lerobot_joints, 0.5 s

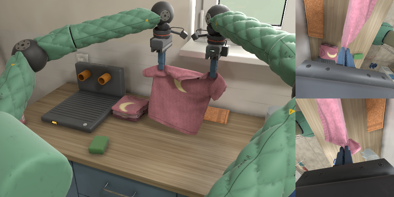R joints 134 30 -119 78 -54 94 -50, 859 -196 334, -1 0 -100, 100 0 -1, 3. L joints 121 20 -97 73 -64 101 -36, 860 14 335, -1 0 -100, -100 0 1, 4. Torso joints 511. Camera -114 -372 744, 80 37 -47, 41 -91 -2
{"right_j1.pos": 133.8, "right_j2.pos": 30.2, "right_j3.pos": -119.5, "right_j4.pos": 78.4, "right_j5.pos": -53.8, "right_j6.pos": 93.8, "right_j7.pos": -50.2, "right_grip.pos": 3, "left_j1.pos": 120.6, "left_j2.pos": 19.7, "left_j3.pos": -97.0, "left_j4.pos": 72.9, "left_j5.pos": -64.2, "left_j6.pos": 101.4, "left_j7.pos": -36.0, "left_grip.pos": 3, "t1.pos": 511.3}

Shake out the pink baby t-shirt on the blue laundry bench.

{"right_j1.pos": 133.7, "right_j2.pos": 29.0, "right_j3.pos": -119.2, "right_j4.pos": 74.7, "right_j5.pos": -53.4, "right_j6.pos": 95.6, "right_j7.pos": -52.1, "right_grip.pos": 5, "left_j1.pos": 121.0, "left_j2.pos": 17.8, "left_j3.pos": -96.7, "left_j4.pos": 68.6, "left_j5.pos": -63.9, "left_j6.pos": 103.0, "left_j7.pos": -38.0, "left_grip.pos": 1, "t1.pos": 511.0}
